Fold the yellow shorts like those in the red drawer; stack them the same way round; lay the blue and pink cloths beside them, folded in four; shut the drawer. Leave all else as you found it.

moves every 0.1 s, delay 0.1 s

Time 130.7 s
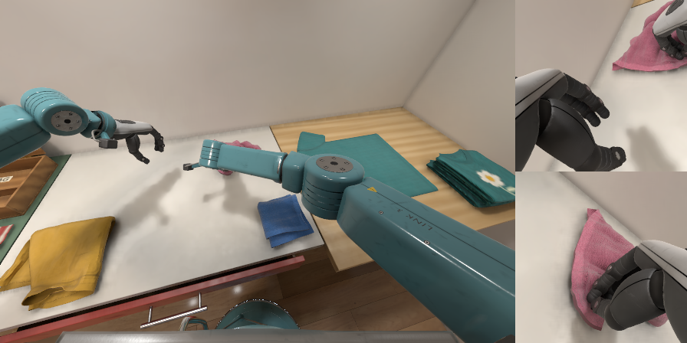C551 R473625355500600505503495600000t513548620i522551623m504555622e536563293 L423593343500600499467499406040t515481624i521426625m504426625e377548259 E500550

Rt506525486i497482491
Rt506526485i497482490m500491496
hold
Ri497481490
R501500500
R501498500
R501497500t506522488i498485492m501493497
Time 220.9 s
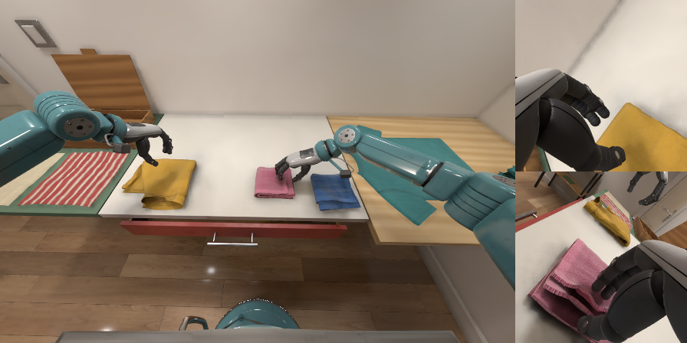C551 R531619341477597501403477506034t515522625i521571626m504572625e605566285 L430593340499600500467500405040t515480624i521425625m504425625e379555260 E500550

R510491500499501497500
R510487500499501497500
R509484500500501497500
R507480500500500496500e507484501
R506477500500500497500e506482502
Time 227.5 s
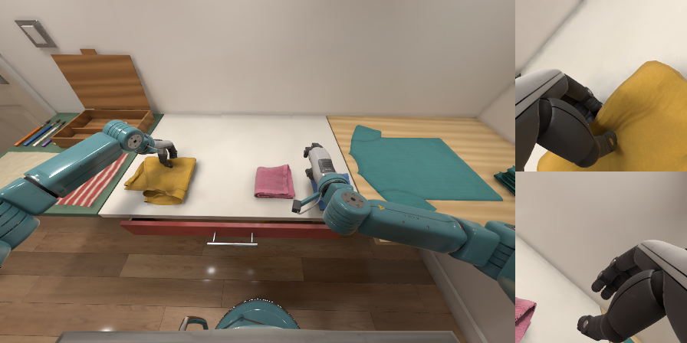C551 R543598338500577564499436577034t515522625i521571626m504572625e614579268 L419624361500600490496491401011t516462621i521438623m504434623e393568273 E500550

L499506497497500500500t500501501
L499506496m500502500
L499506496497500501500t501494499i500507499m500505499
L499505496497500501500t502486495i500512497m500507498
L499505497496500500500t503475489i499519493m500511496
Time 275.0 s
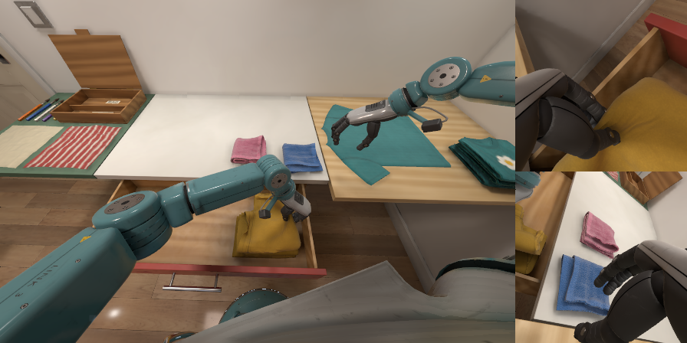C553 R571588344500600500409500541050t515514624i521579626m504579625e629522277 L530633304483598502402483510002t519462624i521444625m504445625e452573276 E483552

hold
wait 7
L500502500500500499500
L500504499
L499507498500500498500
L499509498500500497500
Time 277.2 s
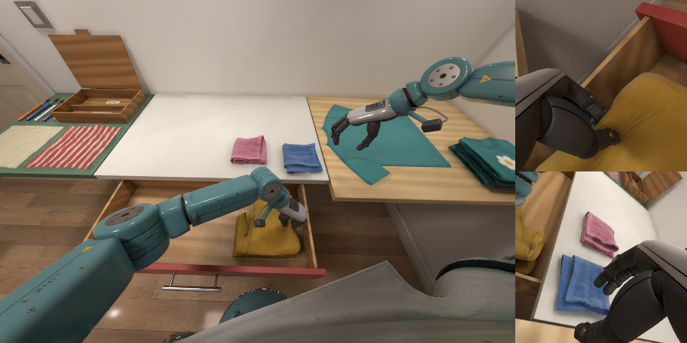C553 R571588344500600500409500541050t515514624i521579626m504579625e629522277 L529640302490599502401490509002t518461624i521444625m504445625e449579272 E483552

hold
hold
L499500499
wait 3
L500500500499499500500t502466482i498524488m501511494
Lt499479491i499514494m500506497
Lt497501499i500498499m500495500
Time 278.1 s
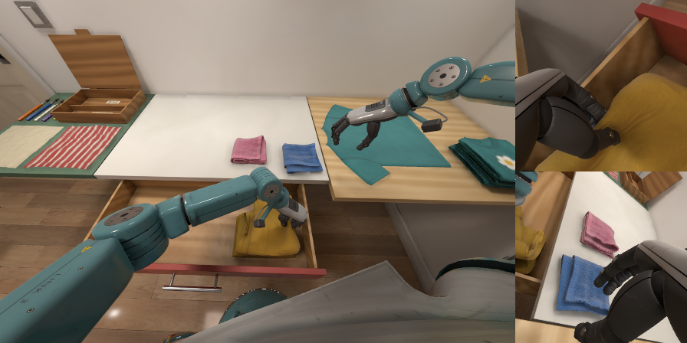C553 R571588344500600500409500541050t515514624i521579626m504579625e629522277 L529640302490599501401490509002t518462624i521444625m504445625e449579272 E483552

L500499500500500499500t497514500i500487500m500486500
Lt497519500i499482500m500482500
Lt498519500i499483500m500484500
Lt499508500i500493500m500494500
Lt500501500i501500500m500501500
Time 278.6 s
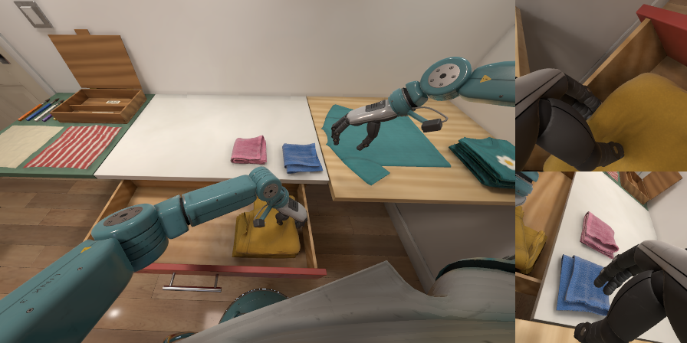C553 R571588344500600500409500541050t515514624i521579626m504579625e629522277 L529640302491600501401491509037t515479624i521427625m504427625e449579272 E483552

Lt500497500i500503500
Li500502500
hold
L502496500t500501500m500499500
L506489500500500499500t500501500
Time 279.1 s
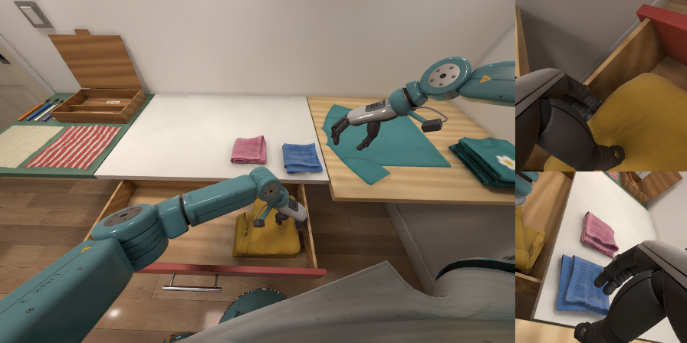C553 R571588344500600500409500541050t515514624i521579626m504579625e629522277 L529640302491600501401491509037t515479624i521427625m504428625e449579272 E483552

L507479500500500498500t500502500i500498500m500498500
L505471500500500498500
L498466501500499498500
L490463503499498498500e481479511
L483465504499497498500e475475512
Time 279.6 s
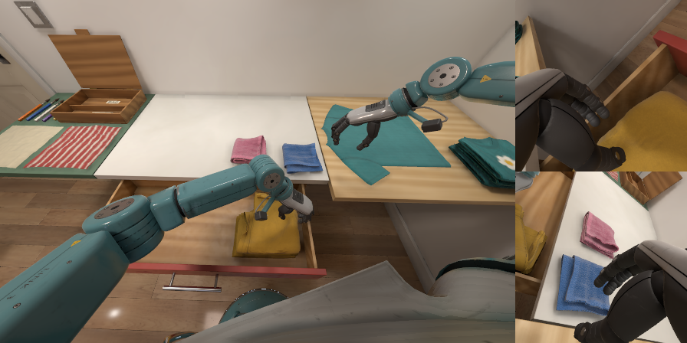C553 R571588344500600500409500541050t515514624i521579626m504579625e629522277 L530627302494600501400494508040t515481624i521425625m504426625e447576274 E483552

L479468505499497498500e473482507
L477473504500497498500e475493500
L475477504500496499500
L474481503500496500500
L473483503499496500500
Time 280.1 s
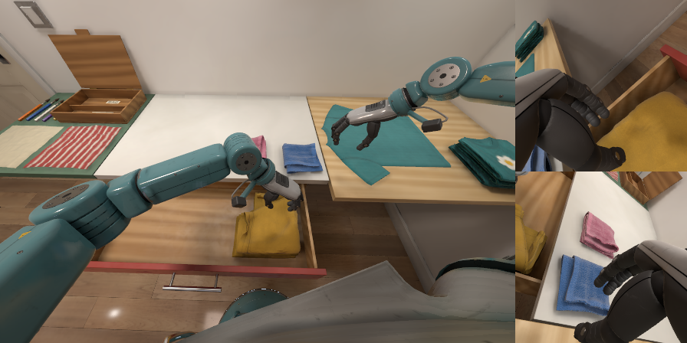C553 R571588344500600500409500541050t515514624i521579626m504579625e629522277 L519612305497600500400497502041t515481624i521425625m504426625e434568277 E483552

L472483504500496499500
L470484504500496499500
L467485503500496499500
L465486503499496500500
L464487503499496500500
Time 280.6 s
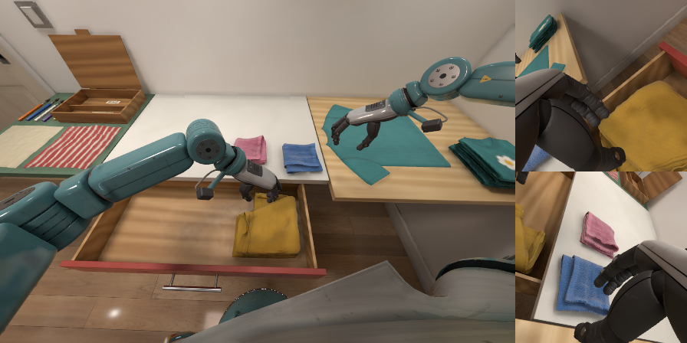C553 R571588344500600500409500541050t515514624i521579626m504579625e629522277 L503603306499600500400499494041t515481624i521425625m504426625e420565274 E483552

L463489503500496500500
L460491503500496499500
L458492503500496499500
L459494502500496500500
L463496502500497500500e476493483
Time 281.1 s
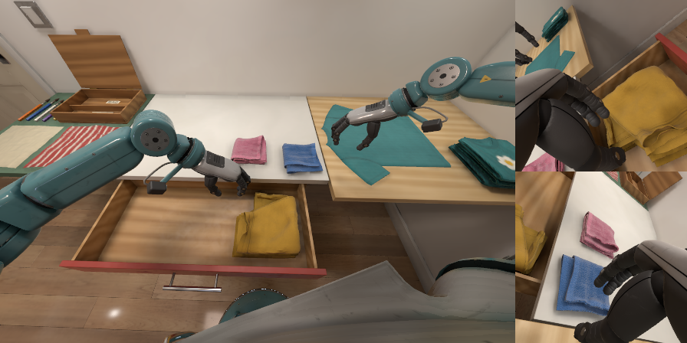C553 R571588344500600500409500541050t515514624i521579626m504579625e629522277 L483598308500600500401500487041t515481624i521425625m504426625e404563266 E483552

L470498502499498500500
L477499502499498500500
L486500501
L494500500500499500500
hold
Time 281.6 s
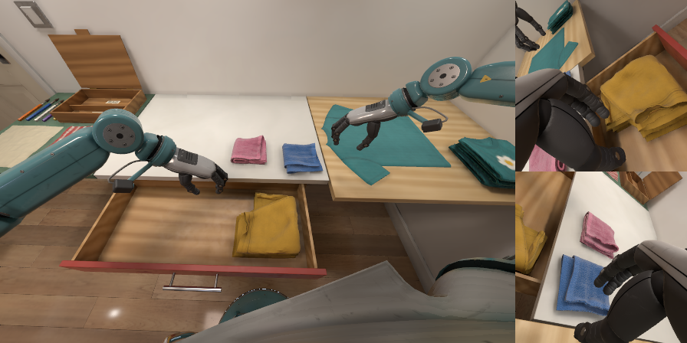C553 R571588344500600500409500541050t515514624i521579626m504579625e629522277 L470597308500600499401500483041t515481624i521425625m504426625e396561259 E483552

hold
L500501500
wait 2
L509504499t500498500i500502500m500501500
L520508497t501491499i500506499m500503499
L532514495t500496500i500504500m500504500
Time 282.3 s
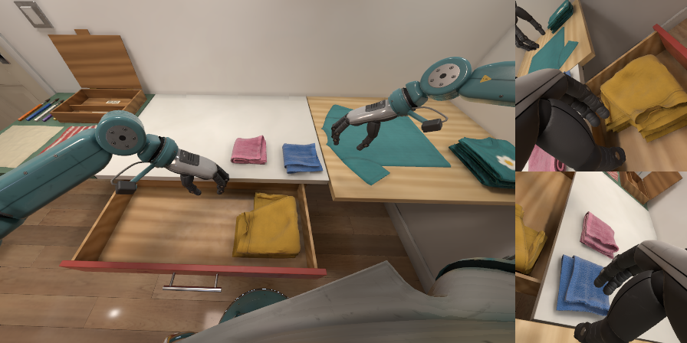C553 R571588344500600500409500541050t515514624i521579626m504579625e629522277 L473598308500600500401500483039t515480624i521426625m504426625e396561259 E483552

L538519495t501491499i500506499m500503499
L538524494t500501501i500500501m500501501
L535526494t500498501i500504501m500504501
L531528494t499499501
L528529495t500496500i500506500m500506500
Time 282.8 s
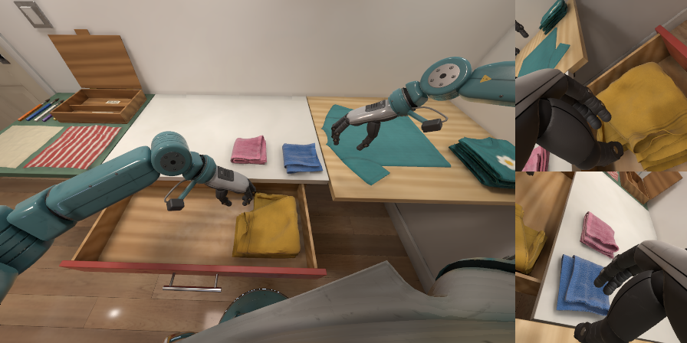C553 R571588344500600500409500541050t515514624i521579626m504579625e629522277 L491610305500600499401500483028t515474625i521432626m504431626e406568265 E483552

L524530496t500495500i500506500m500506500
L520531497501500500500t500495500m500506500
L515533498t500498499i500504499m500502499
L511535498t501490497i500508497m500504498e511513497
L508534498t500498500i500501500m500501500
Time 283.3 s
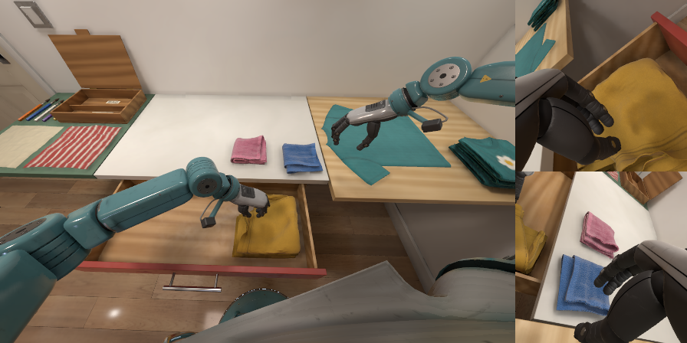C553 R571588344500600500409500541050t515514624i521579626m504579625e629522277 L502626303500600500401500483014t515468624i521440625m504438625e416577265 E483552

L505530499
L503523499
L501517500
L496512500i500499500
L491509500
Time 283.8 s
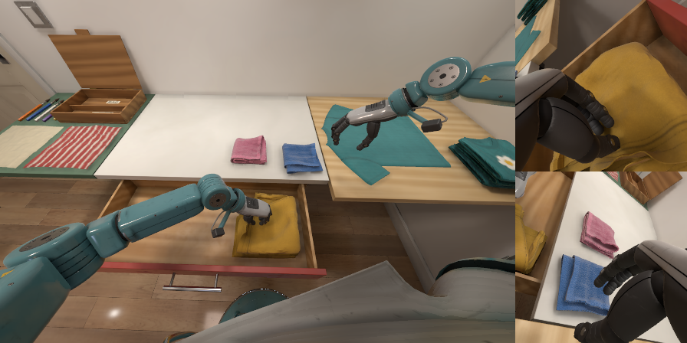C553 R571588344500600500409500541050t515514624i521579626m504579625e629522277 L503639303500600500401500483012t515466624i521440626m504439626e420582263 E483552

L486506500
L485503500
L484502500
L484502500
L485502500t500501500
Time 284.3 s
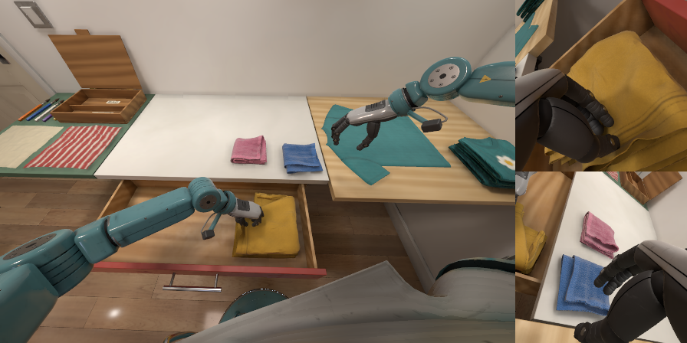C553 R571588344500600500409500541050t515514624i521579626m504579625e629522277 L496642303500600500401500483012t515466624i521440626m504439626e415583261 E483552

L486501501
L486501501
L487501500
L489501500
L491501500
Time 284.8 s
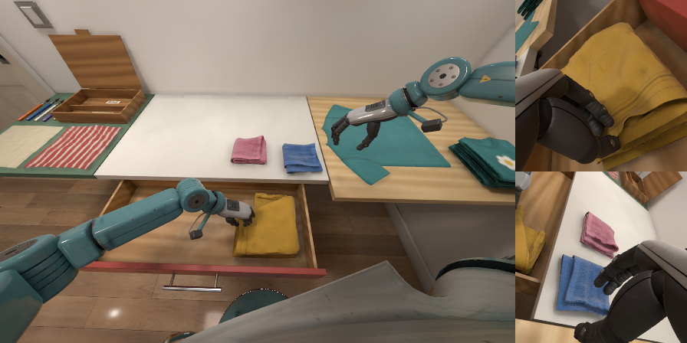C553 R571588344500600500409500541050t515514624i521579626m504579625e629522277 L489642303500600500401500483013t515467624i521440626m504439626e410582258 E483552

L495500500
hold
L499500500
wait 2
L498491501t500501500i500499500m500499500
L495480501500499500500t500503500i500497500m500498500
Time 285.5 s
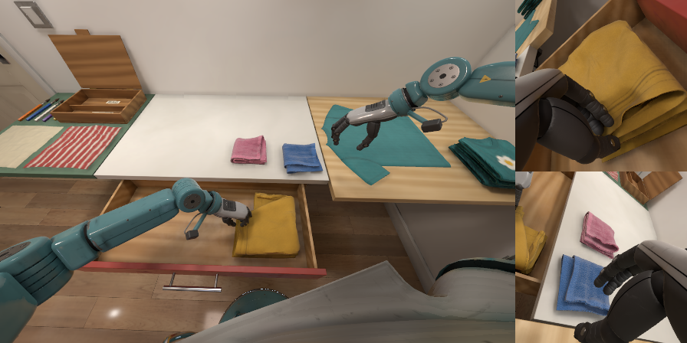C553 R571588344500600500409500541050t515514624i521579626m504579625e629522277 L487642303500600500401500483013t515467624i521440626m504439626e409582257 E483552

L490469502500496500500t500504500i500496500m500496500
L485463502499494500500t500502500i500498500m500498500
L479461503500492499500t500503500i500497500m500497500e477480495
L475462503500490499500
L471463503500489498500t500503500i500497500m500498500
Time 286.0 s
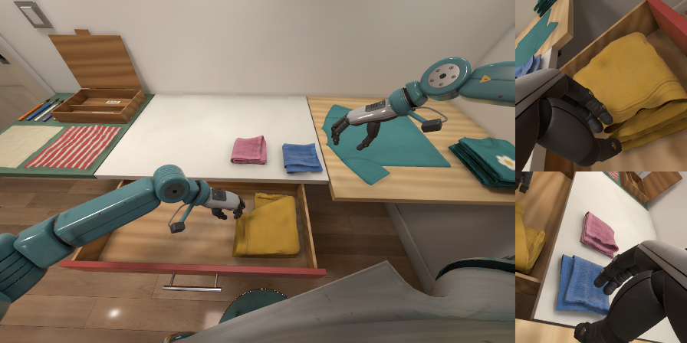C553 R571588344500600500409500541050t515514624i521579626m504579625e629522277 L481627304500600500403500475020t515470624i521436626m504436626e401574256 E483552

L467464503500489498500m500498500
L464467503501488499500t500502500i500498500m500498500
L462469502500488499500t500502500m500498500
L461471502500489499500t500502500i500498500m500498500
L461474502500489498500t500502500m500498500
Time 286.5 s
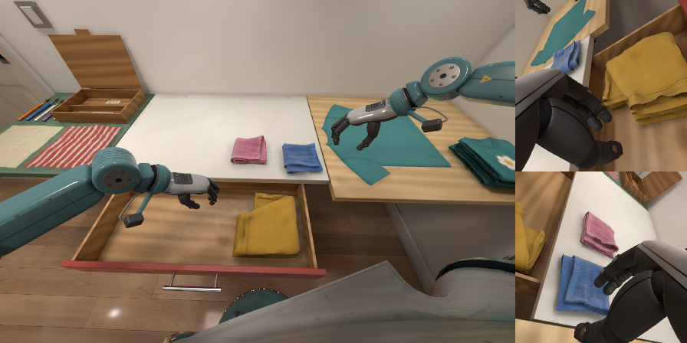C553 R571588344500600500409500541050t515514624i521579626m504579625e629522277 L464608305503600502411503455026t515474624i521432626m504432626e388565247 E483552

L462478502501487498500
L463480501501486499500t500502500i500499500
L464481500502484499500
L464482500502483499500m500499500
L462484500502483498500e487484471
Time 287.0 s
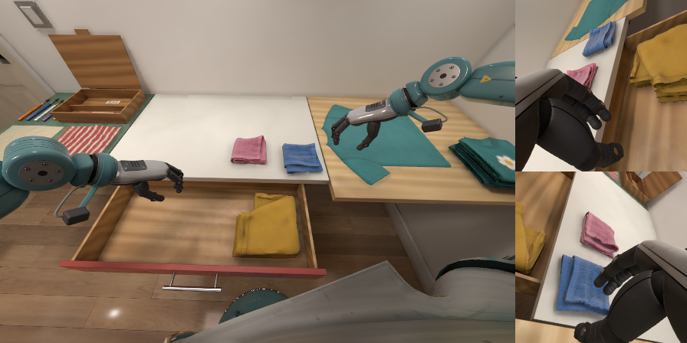C553 R571588344500600500409500541050t515514624i521579626m504579625e629522277 L444596306505600505424507435031t515476624i521431626m504430626e379557233 E483552

L462485501502483498500i500499500
L462486501503483498500
L462487500503483499500t500501500m500499500
L461488499502483499500
L461490500502483498500i500499500
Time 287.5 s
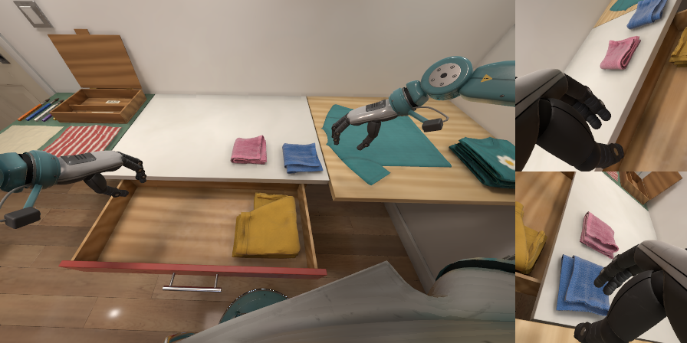C553 R571588344500600500409500541050t515514624i521579626m504579625e629522277 L424588306506599511448512416032t515477624i521430626m504429626e374550218 E483552

L465492501502485498500
L470495500502487499500
L477497500502490500500
L484499500501493500500
L491499500
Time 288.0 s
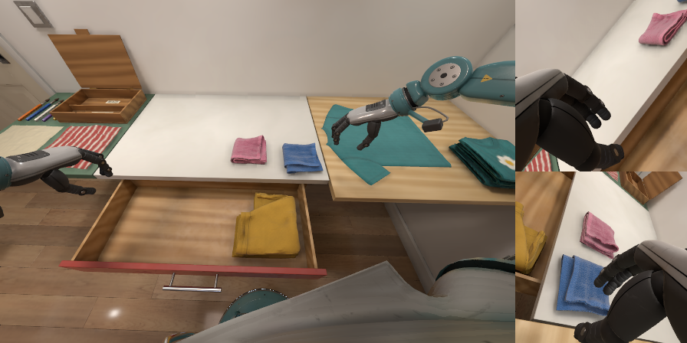C553 R571588344500600500409500541050t515514624i521579626m504579625e629522277 L407585306505599516471517406034t515477624i521429626m504429626e372546208 E483552

L497500500500499500500
hold
hold
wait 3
L501500501
hold
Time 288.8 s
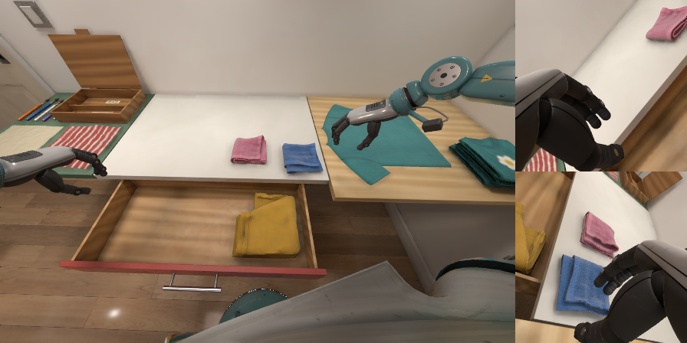C553 R571588344500600500409500541050t515514624i521579626m504579625e629522277 L405584306505599516474517405034t515477624i521429626m504429626e372546207 E483552

hold
hold
B501505501
B505515503
B509526505
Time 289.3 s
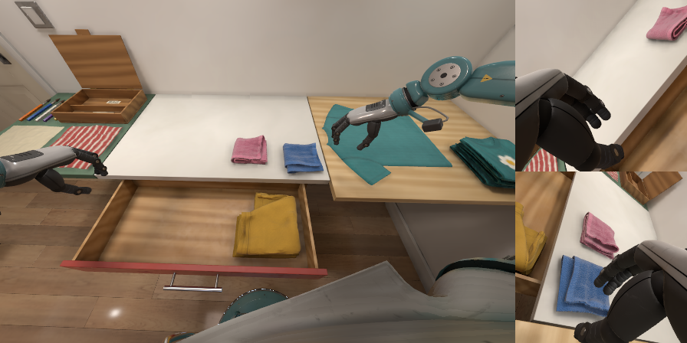C553 R571588344499600500409499541050t515514624i521579626m504579625e629522277 L405584306504599516474517405034t515477624i521429626m504429626e373546208 E483552

B510530505
B508523504
hold
L503498500
hold
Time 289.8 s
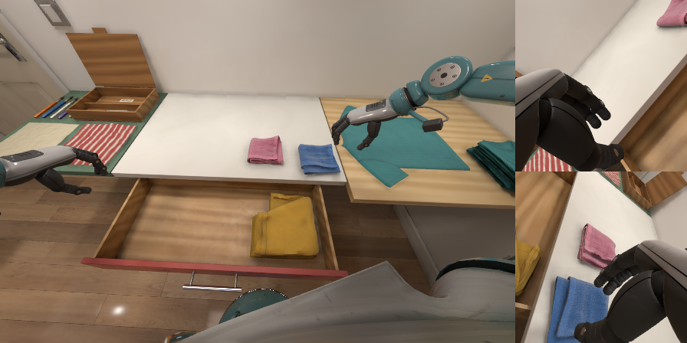C553 R571588344500600500409500541050t515514624i521579626m504579625e630522277 L405585306505599516474517405034t515477624i521429626m504429626e373546208 E483552

hold
hold
hold
hold
hold
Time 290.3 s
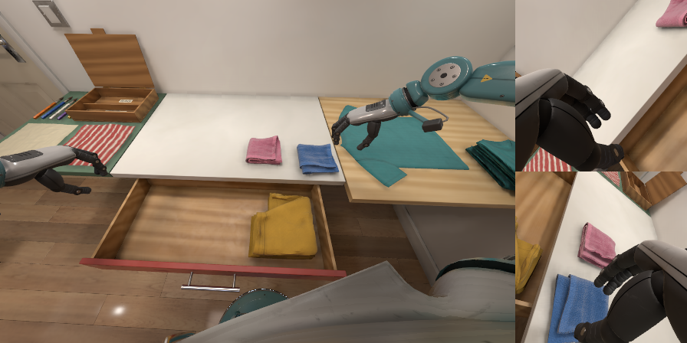C553 R571588344500600500409500541050t515514624i521579626m504579625e629522277 L405584306505599516474517405034t515477624i521429626m504429626e372546208 E483552

hold
hold
R499500500500500501500
R497500499500501503500
R494500499500501506500e502505498
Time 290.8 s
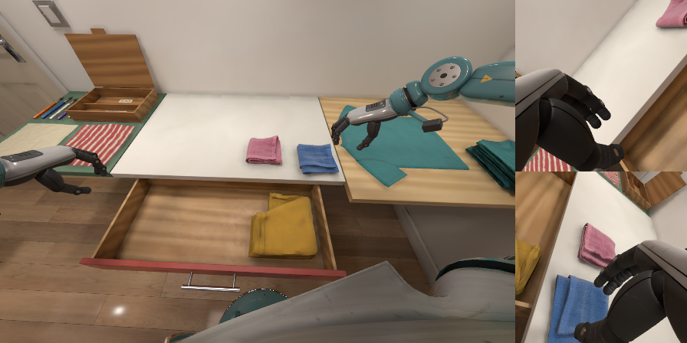C553 R571588344499600500409499541050t515514624i521579626m504579625e629522277 L405584306505599516474517405034t515477624i521429626m504429626e372546208 E483552

R491499498499501509500e502505498
R488499499499502512500e502505498
R486499499500504514500e503509497
R484497500500505516500e504513496
R483496501500506518500e504516496
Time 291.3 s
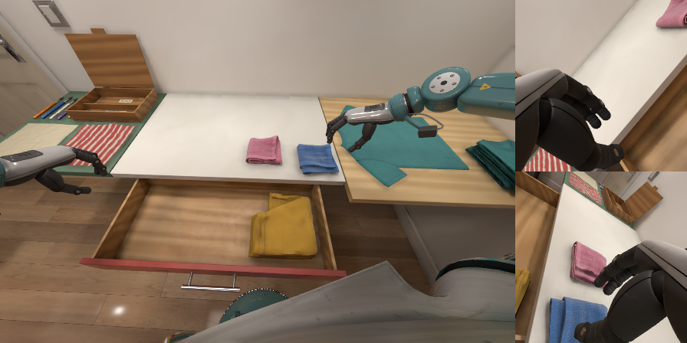C553 R565588343479598500413482546050t515514624i521579626m504579625e631525275 L405584306505599516474517405034t515477624i521429626m504429626e372546208 E483552

R482496504499507520500e504517496
R481495507499509521500
R482495510499511521500
R484495513500513521500
R487497519500515519500
